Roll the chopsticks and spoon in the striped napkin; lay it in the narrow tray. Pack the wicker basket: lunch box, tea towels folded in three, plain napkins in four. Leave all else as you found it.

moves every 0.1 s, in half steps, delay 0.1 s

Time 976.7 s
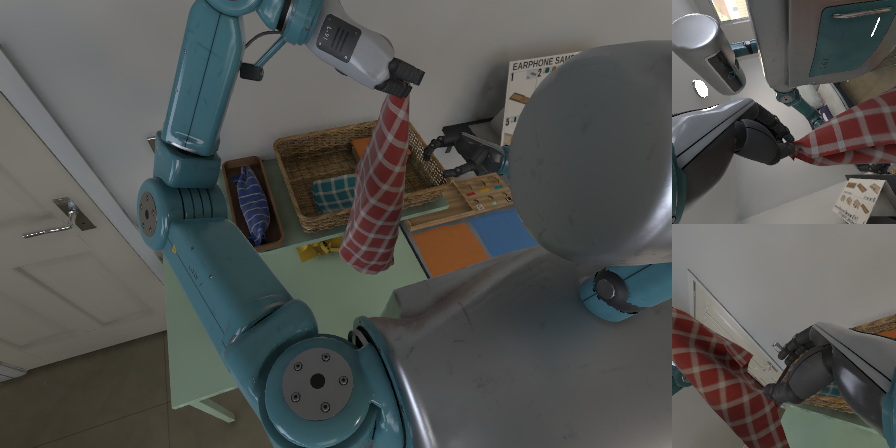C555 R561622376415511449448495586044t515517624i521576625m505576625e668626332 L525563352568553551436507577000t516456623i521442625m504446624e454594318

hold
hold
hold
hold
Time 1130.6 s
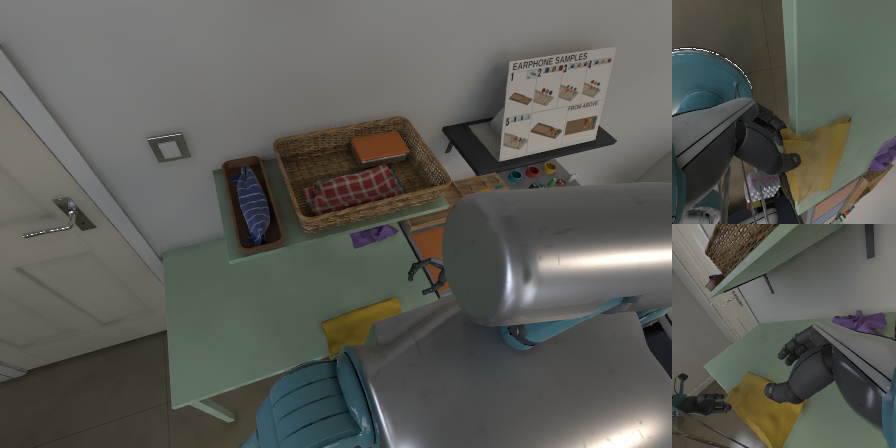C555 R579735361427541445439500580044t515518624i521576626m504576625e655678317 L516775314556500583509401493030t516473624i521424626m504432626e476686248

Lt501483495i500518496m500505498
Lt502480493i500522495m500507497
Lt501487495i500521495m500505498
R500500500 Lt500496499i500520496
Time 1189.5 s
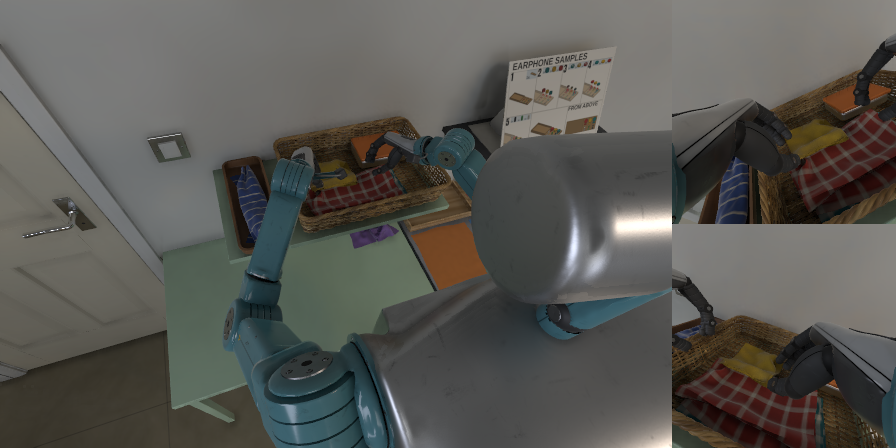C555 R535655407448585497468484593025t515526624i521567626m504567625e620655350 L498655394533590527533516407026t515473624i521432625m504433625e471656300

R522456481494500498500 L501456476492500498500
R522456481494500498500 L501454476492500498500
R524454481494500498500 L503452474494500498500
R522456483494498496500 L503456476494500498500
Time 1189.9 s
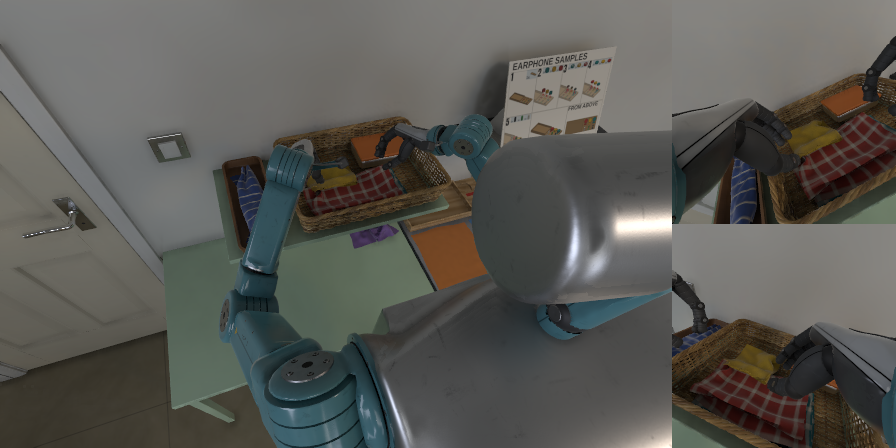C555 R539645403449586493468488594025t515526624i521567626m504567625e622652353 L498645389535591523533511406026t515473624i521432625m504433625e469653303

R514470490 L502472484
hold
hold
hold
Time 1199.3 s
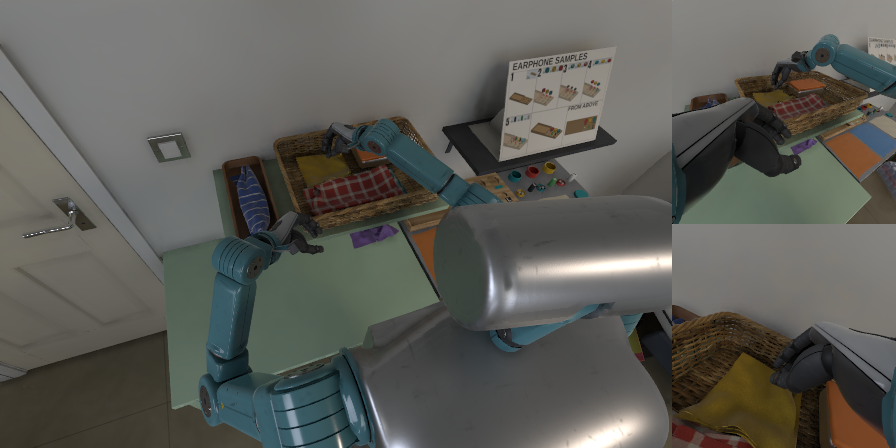C555 R505671436457590507468478592008t515535624i521558625m504558626e592649369 L499660351570571511516499401029t515475624i521431625m504431625e459683277

R541468467490500502500i500501500
R541470467490500502500t500499500i500501500
R541472467490498502500
R541474465490498504500t500499500i500501500
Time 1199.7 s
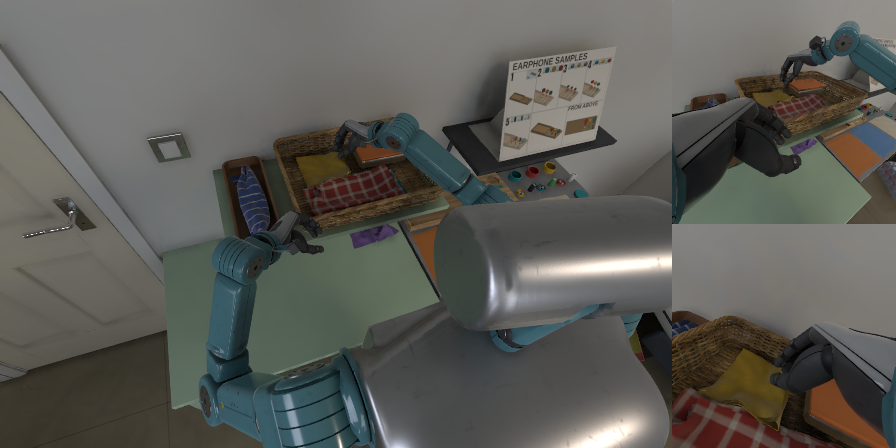C555 R514664428456590501469483593010t515534625i521560625m504560626e602651370 L499660351570571511516499401029t515475624i521431625m504431625e459683277

R541478465490498504500
R541480465490498502500t500499500i500501500m500501500
R539482463490500502500
R539480463490500502500t501499500i500501500
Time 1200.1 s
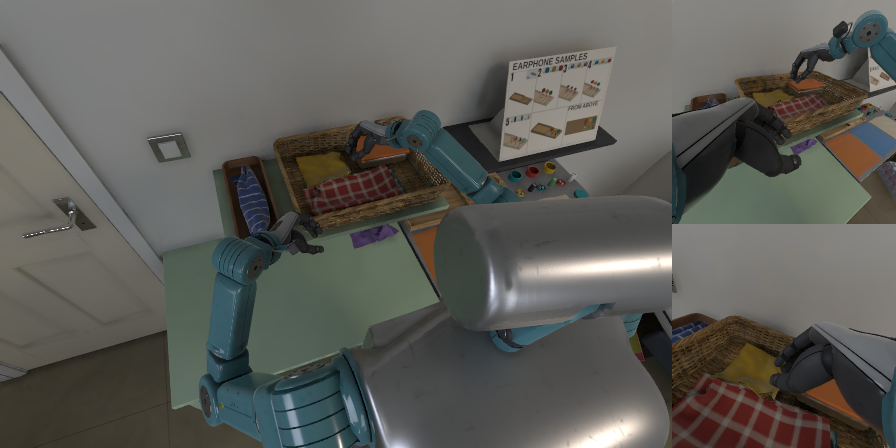C555 R522659421453588495468488594012t515533625i521561625m504560626e611653370 L499660351570571511516499401029t515475624i521431625m504431625e459683277

R541482463490498502500e542500499
R543484461490498502500t500499500i500501500m500501500
R545484459490500502500t500499500
R545486457490500502500
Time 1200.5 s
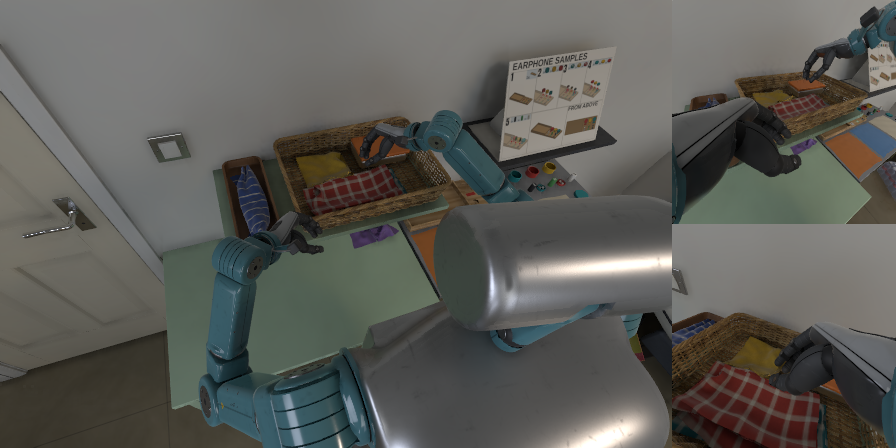C555 R531655412452587489468494594014t515532625i521561625m504561626e620654370 L499660351570571511516499401029t515475624i521431625m504431625e459683277

R545488455490498502500
R543490457490498502500
R527494473
hold
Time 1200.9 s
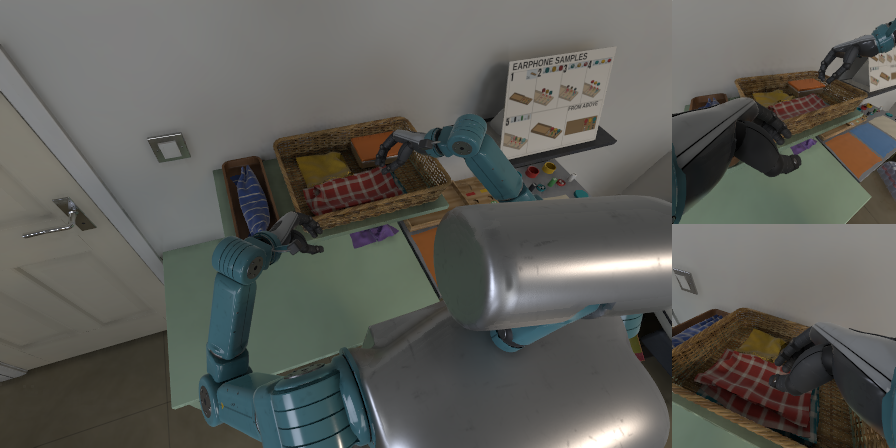C555 R541652402450585483467499595015t515532625i521562625m504562626e628656367 L499660351570571511516499401029t515475624i521431625m504431625e459683277

R500500500
hold
R504500496
R517502472498498504500
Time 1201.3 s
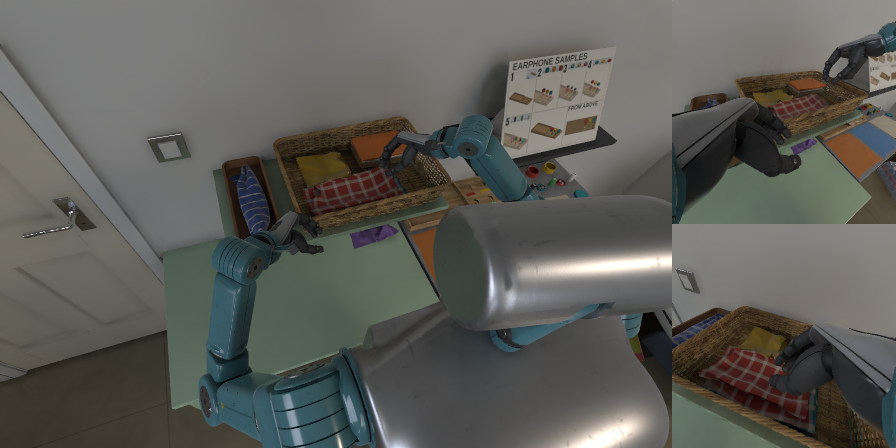C555 R542652401450585482467500595015t515532625i521562625m504562626e629656367 L499660351570571511516499401029t515475624i521431625m504431625e459683277

R531506449496496508500
R539508439496496508500
R539510439496496508500
R537514443496494508500
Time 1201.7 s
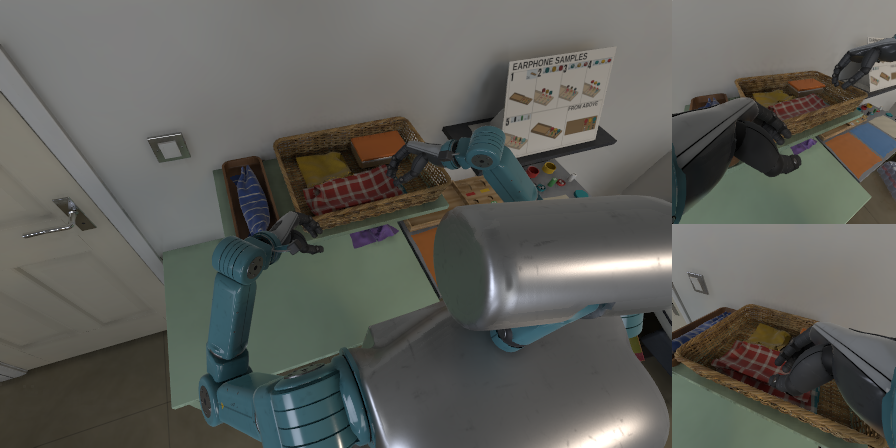C555 R547652392447582480465500594015t515532625i521562625m504562626e637659363 L499660351570571511516499401029t515475624i521431625m504431625e459683277

R535516447496494508500
R531518453496494508500
R529518459496496508500
R525520467496496508500
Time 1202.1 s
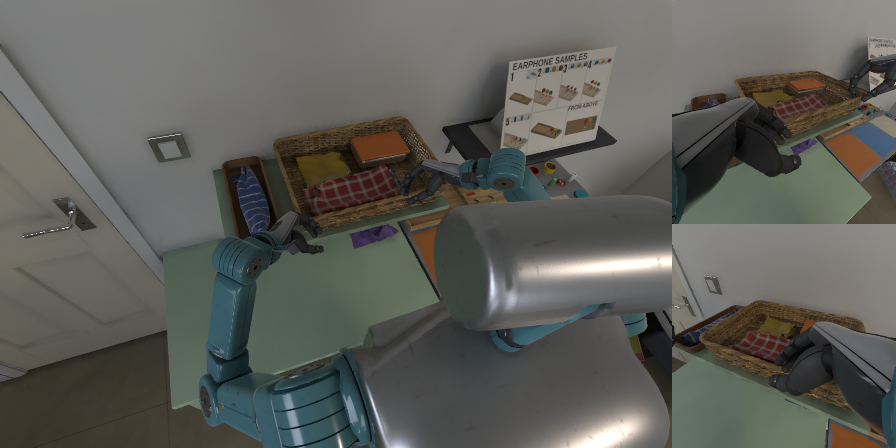C555 R555655381442578476462500593015t515532625i521562625m504562626e648664355 L499660351570571511516499401029t515475624i521431625m504431625e459683277

R521522475496494508500
R520524484496494506500
R518524488 L500502500
R516528490500498500500 L500506500500502500500
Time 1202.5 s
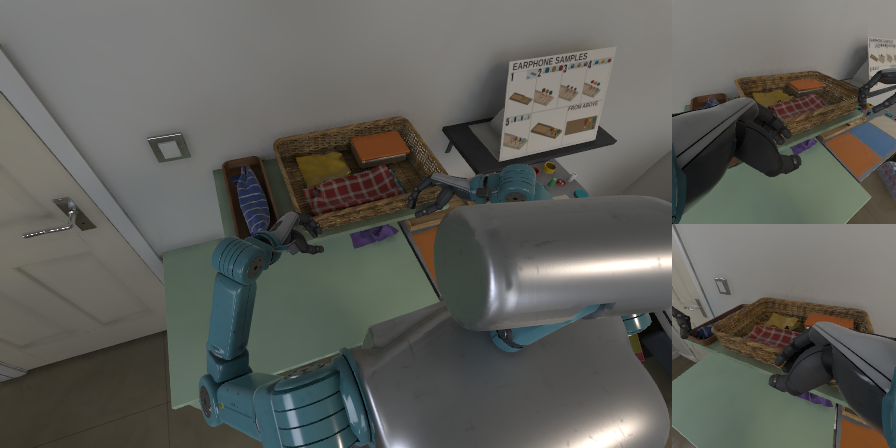C555 R559660375439574472459500591015t515532625i521562625m504562626e657666346 L499660351570571511516499401029t515475624i521431625m504431625e459683277

R514532490500498500500 L502512500500504500500
R514536492500498500500 L502520500500504500500
R514538492500498500500 L504530500500504500500
R512540494500498500500 L506538500500504500500
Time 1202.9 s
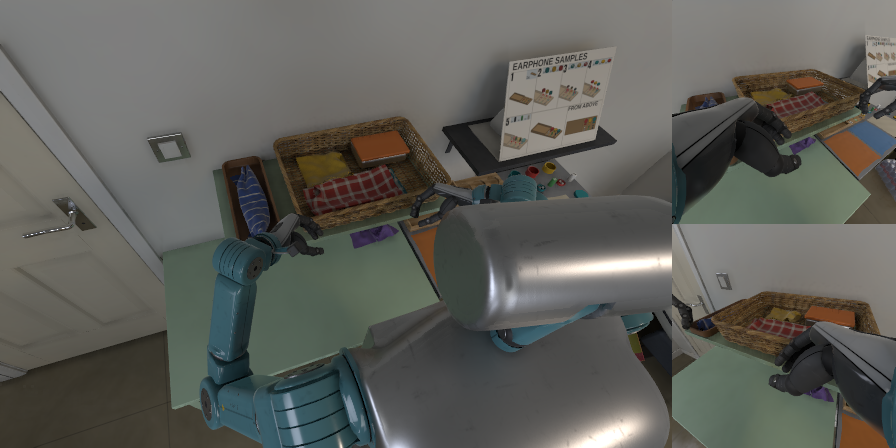C555 R562666373439574471458500591015t515532625i521562625m504562626e662667339 L499663351570571509514499401029t515475624i521431625m504431625e459684275

R512544496500498500500 L506544500500506500500
R512548496500496498500 L506550500
R510550498 L506556500500504500500
R508552498500498500500 L508560500500504500500e527516467
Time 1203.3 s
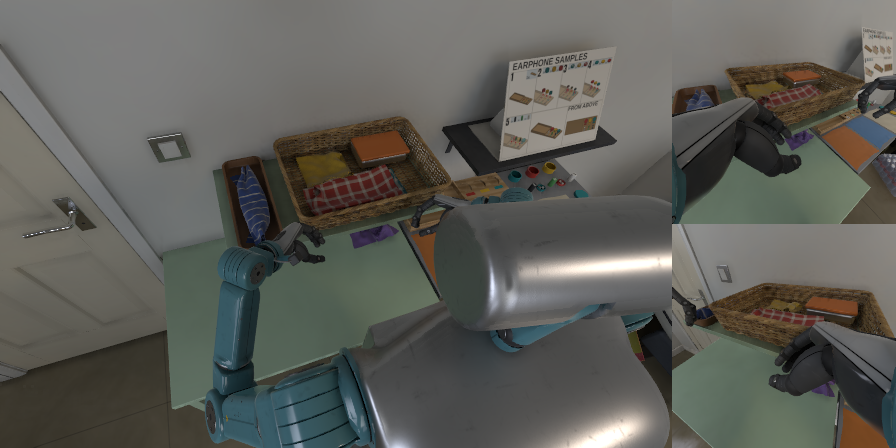C555 R565676372440574470456500590015t515532625i521562625m504562626e666668333 L501672350570571507510499401029t515475624i521431625m504431625e463687269

R508550500 L506556500500504500500e527514471
R506532500 L504536498
hold
L500502500
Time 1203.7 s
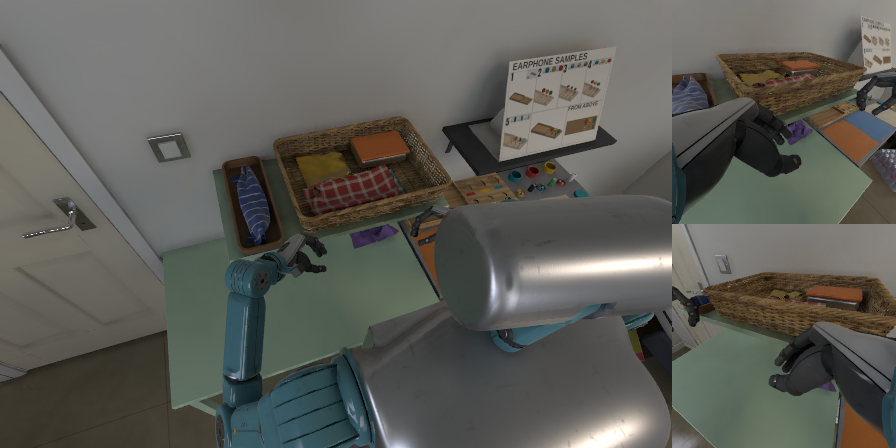C555 R567685371440574470455500589015t515532625i521562625m504562626e667669327 L502682350571570505508500400029t515475624i521431625m504431625e467689263

hold
R500500500
R500506500e502502504 L500504500e492502498
R500516500e504510506 L500514500e482508496
R500526502e504520508 L500526500e478516495
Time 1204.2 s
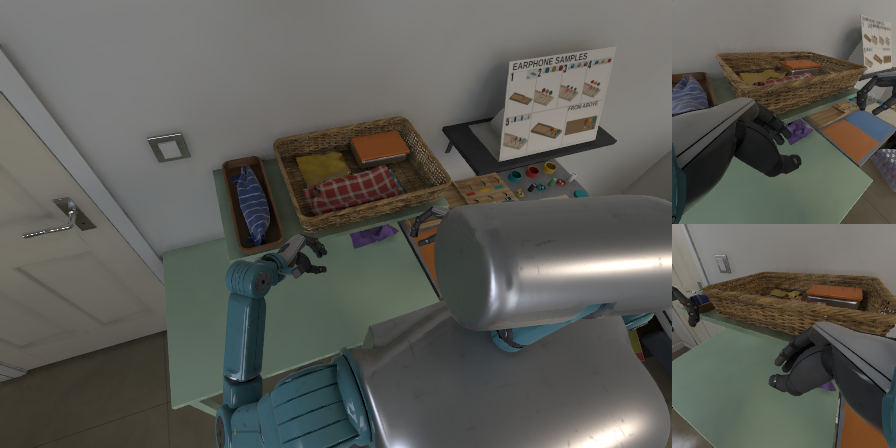C555 R567686371440574470455500589015t515532625i521562625m504562626e667669327 L502683350571571505508499400029t515475624i521431625m504431625e467689263

R500534502e502530506 L500536500e480526496
R500544500e502536504 L500546502e482532494
R500554500e502540502 L500554500e484534490
R500552500498498500500e502540502 L498552500e486536492
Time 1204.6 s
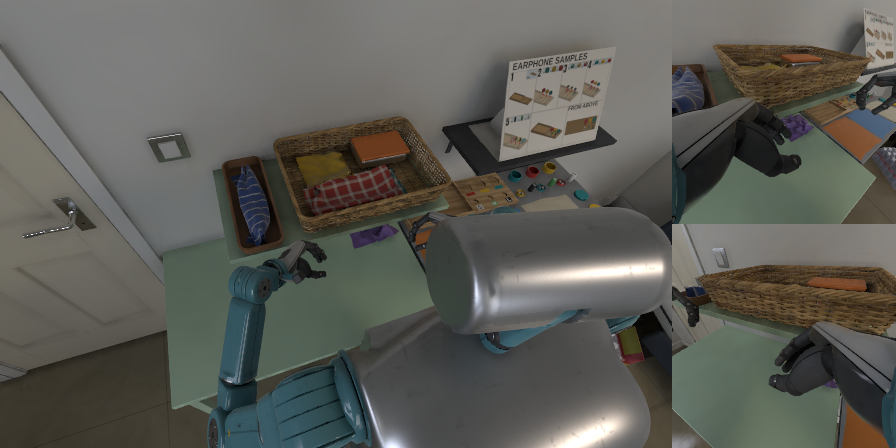C555 R567693372440574470455500589015t515532625i521562625m504562626e668675328 L502691350571571505508499400029t515475624i521431625m504431625e462695262

R500548500e502540504 L500548500e486536496
R500544500500500500500e504538504 L500544500e488536498
R500544500e504538504 L500544500e488536498
R500544500e502538504 L500544500e488536500
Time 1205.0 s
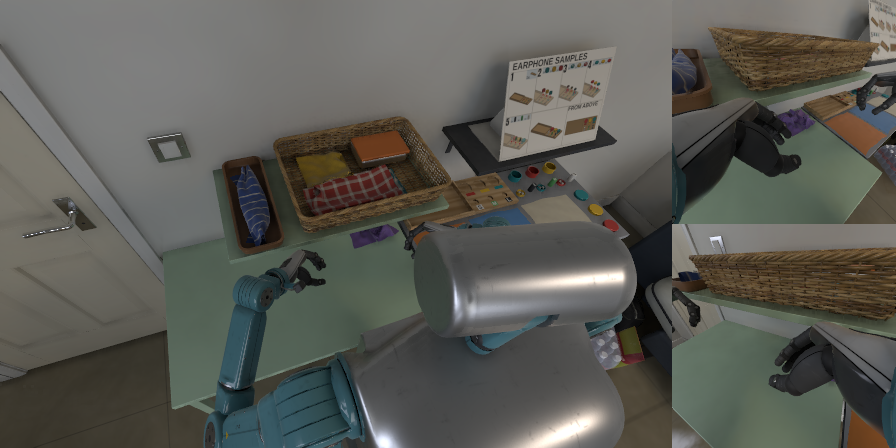C555 R567704372440574469454501589015t515532625i521562625m504562626e669683329 L502702350571571505508499400029t515475624i521431625m504431625e460702260

R500542500e502538506 L500542500e488538502
R500544500e502540504 L500544500e488538500
R500544500e502540506 L500542500e488538500
R500546500e502540504 L500546500e488538500
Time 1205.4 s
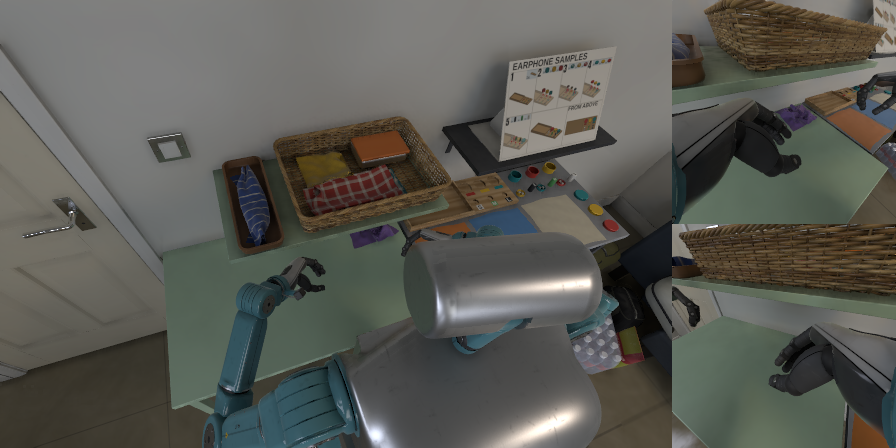C555 R567713372440574469455501589015t515532625i521562625m504562626e670692330 L502711350571571505508499400029t515475624i521431625m504431625e457710260

R500546500e502538506 L500546500e488538500
R500544500e502538506 L500544500e488538500
R500544500e502538506 L500544500e488536500
R500544500e502538506 L500544500e488536500
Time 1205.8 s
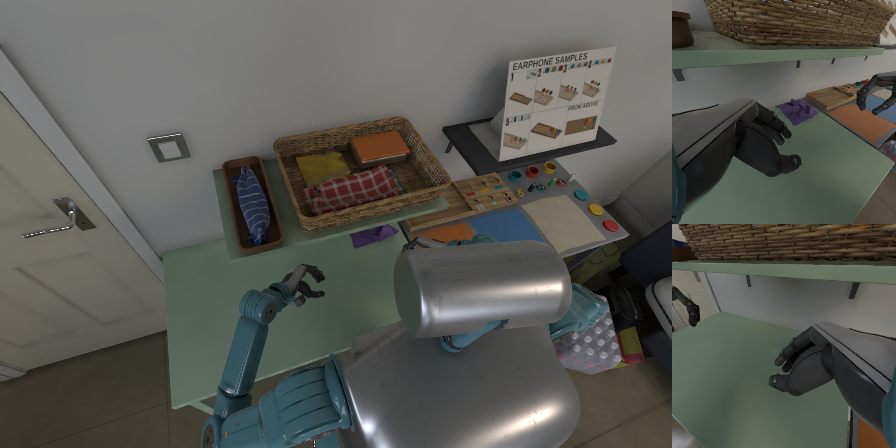C555 R567723372440574469455501589015t515532625i521562625m504562626e670700331 L502721350571571505508499400029t515475624i521431625m504431625e454719260

R500542500e502538506 L500542500e486536500
R500542500e502538506 L500542500e486534500
R500542500e504536506 L500542500e484532500
R500538500e504534508 L500540500e482530500
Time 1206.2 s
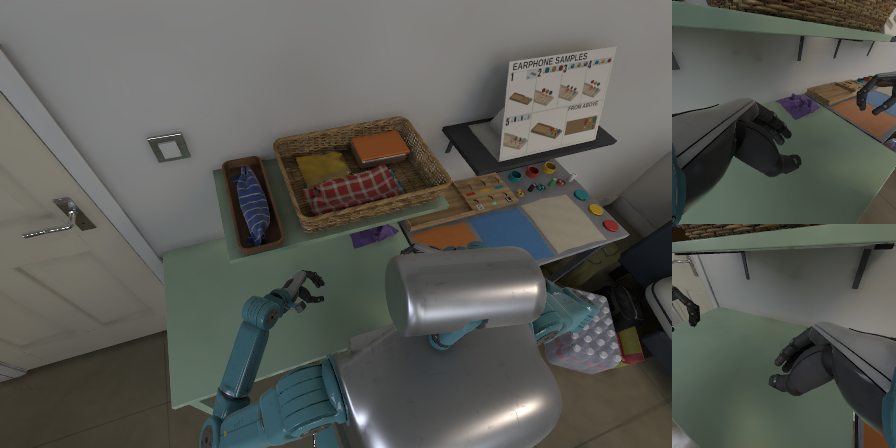C555 R567732372440574469455501589015t515532625i521562625m504562626e671708332 L502730350571571505508500400029t515475624i521431625m504431625e452726260

R500530500e504530510 L500530500e480528504
R500520500e504518508 L500518500e482516504
Re504502506 Le486502500
hold
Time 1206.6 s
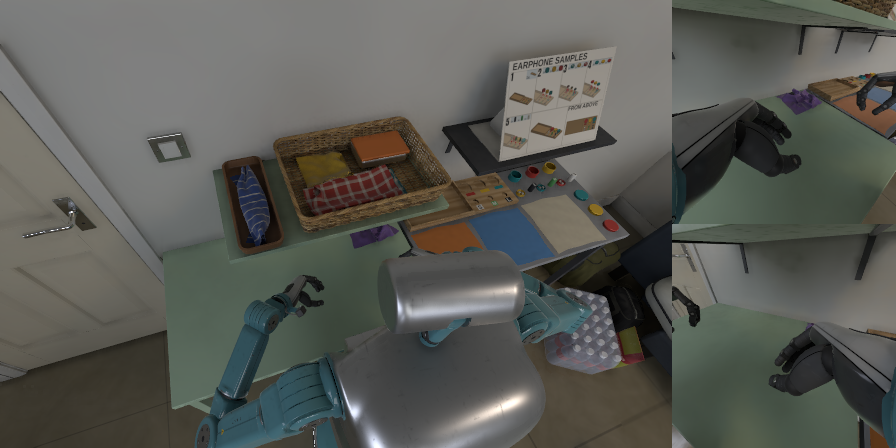C555 R567739372440574469455501589015t515532625i521562625m504562626e672714333 L502736351571571505508499400029t515475624i521431625m504431625e448732260

hold
L500502500
hold
L502502500500502500500t500501500
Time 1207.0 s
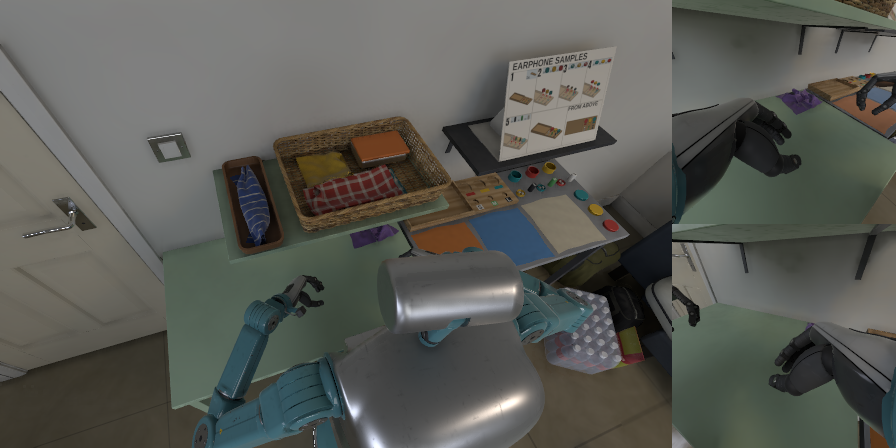C555 R567739372440574469455501589015t515532625i521562625m504562626e672714334 L502736350571571505508499400029t515475624i521431625m504431625e447731260

R510504508502496498500 L508510514502504506500t500500501i500501500
R522508517504494496500 L517520530502508512500t500499500m500501500
R529510523506492496500 L521524540502510514500t500497500i500502500
R529510521506492496500 L521524540502510516500t500498500m500502500
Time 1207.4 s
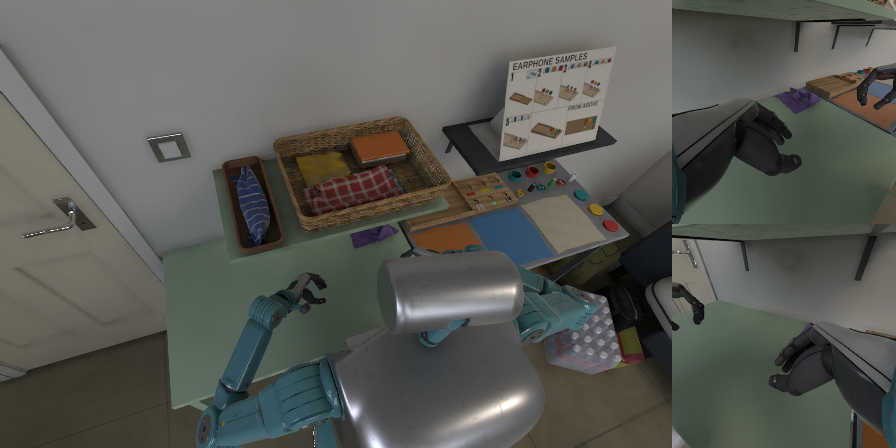C555 R570740374443576469452500588015t515532625i521562625m504562626e674711335 L504739354567574503503501400029t515475624i521431625m504431625e447733265

R527510521506492494500 L521524540502510516500t500497500i500502500m500501500
R527510521504492494500 L523524539502510516500t500499500m500501500
R524510519504492496500 L523524539502508516500
R524510517506492496500 L523522539502508516500i500501500m500501500
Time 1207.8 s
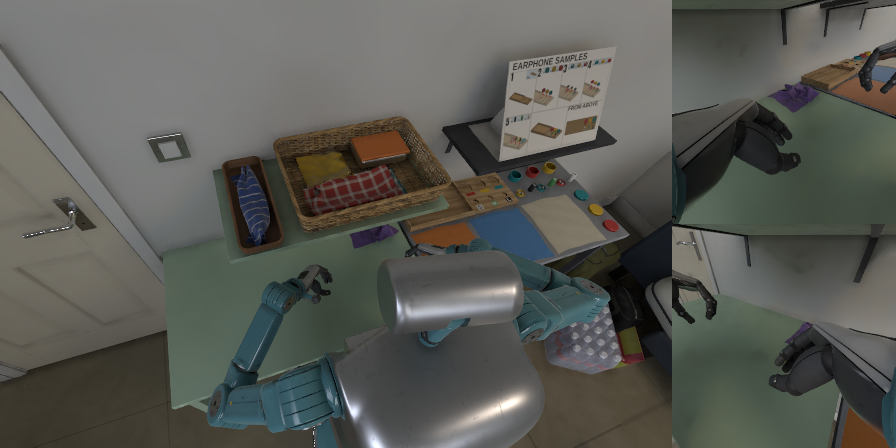C555 R576742378447579468447498585015t515532625i521562625m504562626e677702337 L509745363558581500496502400024t516472624i521433625m504433625e450736277

R522508515506492494500 L523522541502510516500t500497499i500502499
R520506516506492494500 L523522543502510516500t500499500i500501500m500502500
R516506514506492494500 L523520543502510516500t500497500i500502500m500501500
R514506512504492494500 L523520543502510516500t499500500i500500501m500501500
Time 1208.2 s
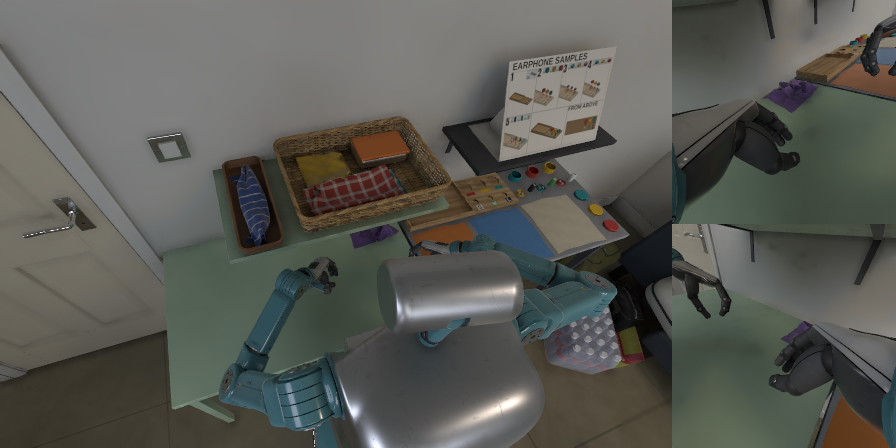C555 R580744382453582469442497581015t515532625i521562625m504562626e678697338 L513749372548588497488503401021t516471624i521435625m504434625e455737289

R512504510504492496500 L523520543504510514500t500499500i500501500m500501500
R510504508506492496500 L525518543504508514500t500501500
R506502506506492494500 L525518545504508514500
R504502502504492494500 L525518545504506514500t500500501m500501500
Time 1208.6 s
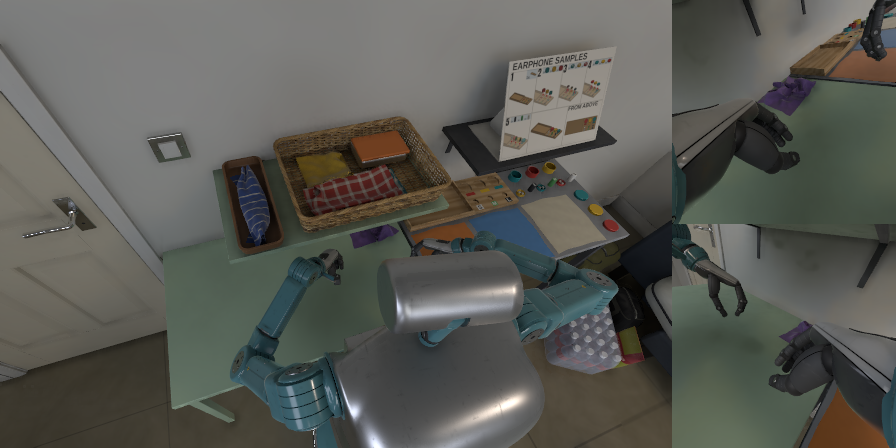C555 R583745384457585469437496577015t515532625i521562625m504562626e678695340 L518754381538592496481504402020t515470624i521436625m504435625e460737299

L523518545504506514500t500497500i500502500
L525518545504506512500t500499500i500501500
R500500500 L525518547504506512500
L525518547504506512500
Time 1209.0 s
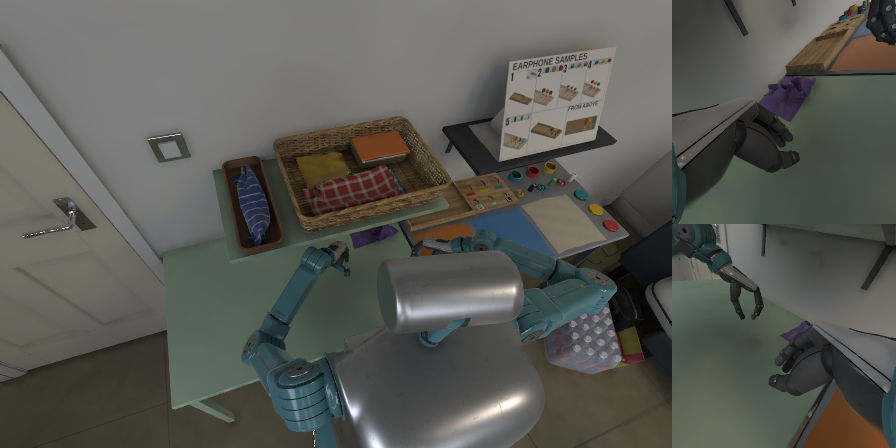C555 R583745384460586469434497575015t515532625i521562625m504562626e678696340 L523758391529596497476504403018t515469624i521437625m504436625e466736309

L527516547504506512500
L527516549504506512500
L525516549504506514500
L527516549504506512500
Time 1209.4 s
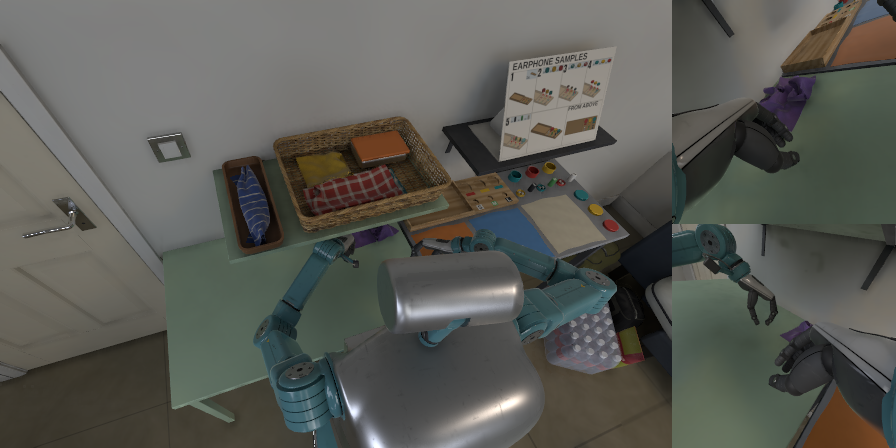C555 R583745384460586469434497575015t515532625i521562625m504562626e678696340 L528762401520598498471504404018t515470624i521437625m504436625e473733318

L527514551504506512500t500499500m500501500
L527514551504506512500
L527514551504506514500
L529514551504508514500e535456547
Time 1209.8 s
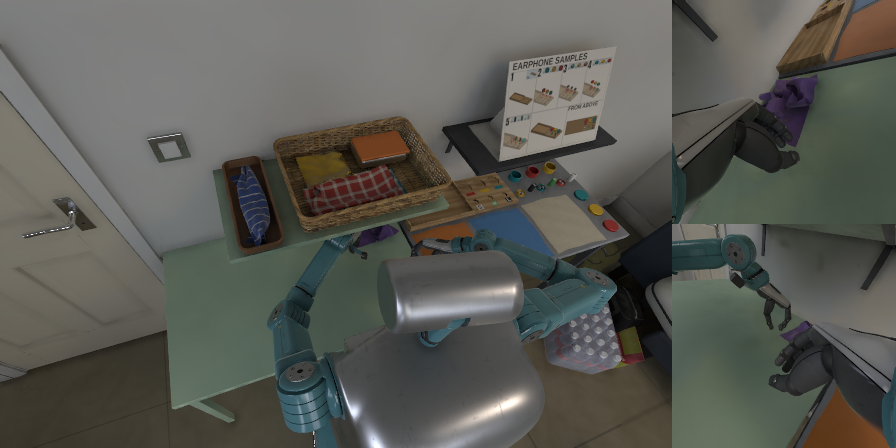C555 R583745384460586469434497575015t515532625i521562625m504562626e678696340 L534765412510599499466503406017t515469624i521437625m504437625e481728327

L529514553504508512500i500501500e531444551
L525512551504506510500e537442547
L517506534504502506500e529462529
hold
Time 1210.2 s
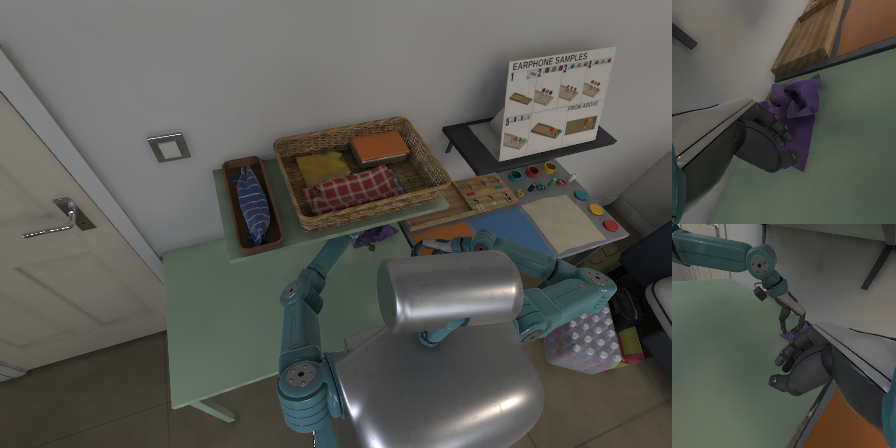C555 R583745384460586469434497575015t515532625i521562625m504562626e678696340 L539768423502600502461502408017t515469624i521438625m504437625e490717338

L500502502
hold
L500500500
hold
L498506502
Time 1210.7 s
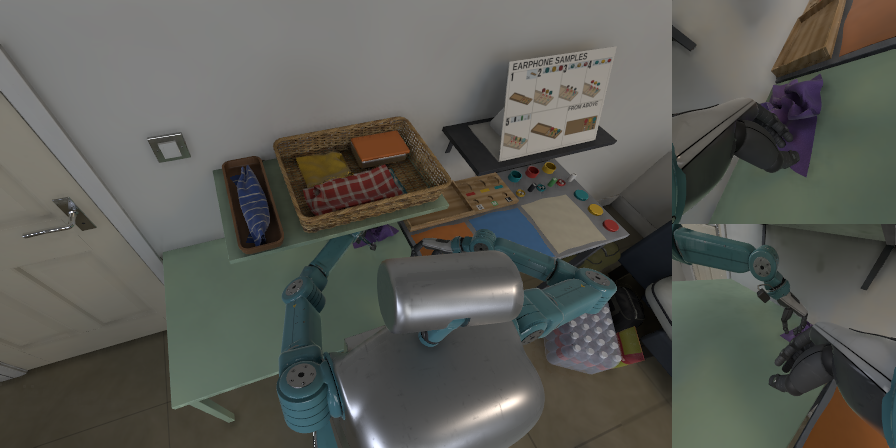C555 R583745384460586469434497575015t515532625i521562625m504562626e678696340 L540768424502600502461503408016t515469624i521438625m504437625e491715339

L498514504e502494504
L500516504e502492506
L498514504e502492506
L498512502e502494504
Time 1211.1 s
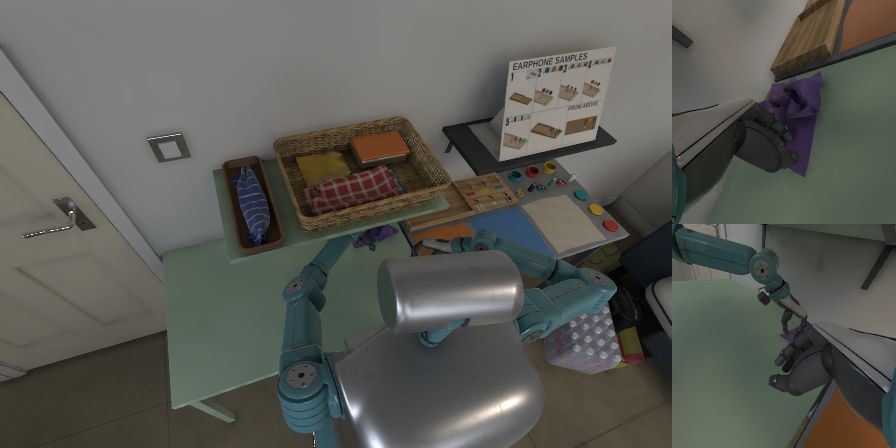C555 R583745384460586469435497575015t515532625i521562625m504562626e678696340 L539770424501600503461503408016t515469624i521438625m504437625e492714340

L498510502e502494504
Le500494504
L498506500
hold
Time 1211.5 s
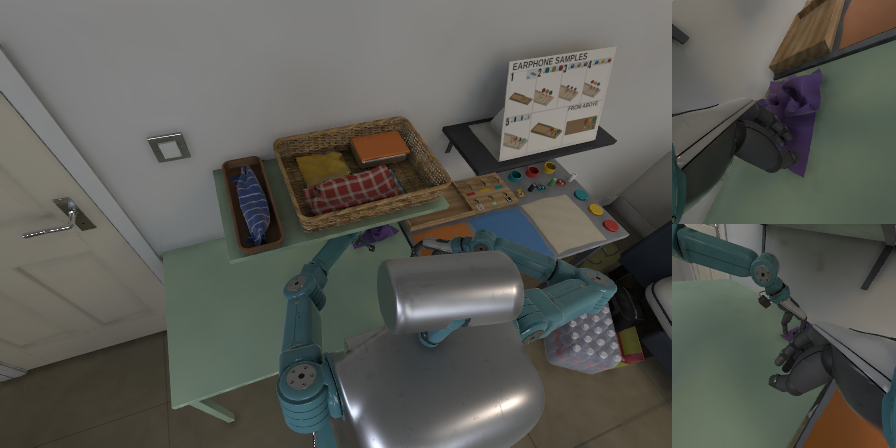C555 R583745384460586469434497575015t515532625i521562625m504562626e678696340 L539772425502600503461503408017t515469624i521438625m504437625e492713340

L498506500
L496506496
L492506490e480500500
L486506482t499500500e464500497
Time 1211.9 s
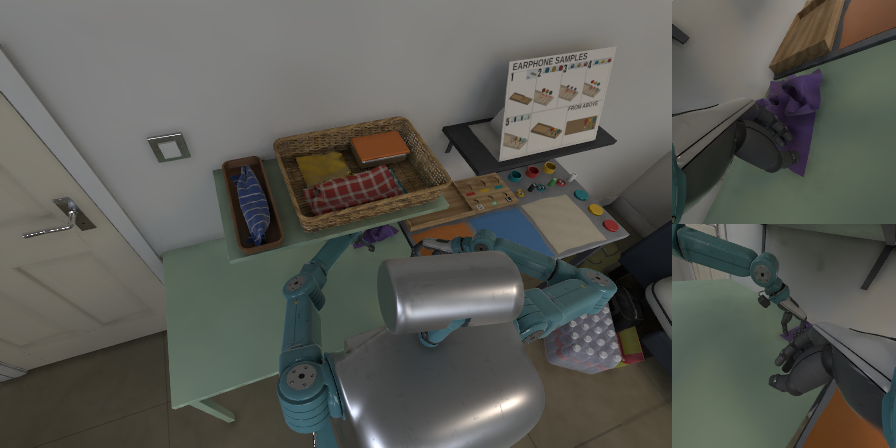C555 R584745384460586469435497575015t515532625i521562625m504562626e678696340 L539772424502600503461503408015t516468624i521438625m504437625e491713340

L481506476e460510491
L479506472e462518483
L479506470t499503501e462518481
L479506468t499504501
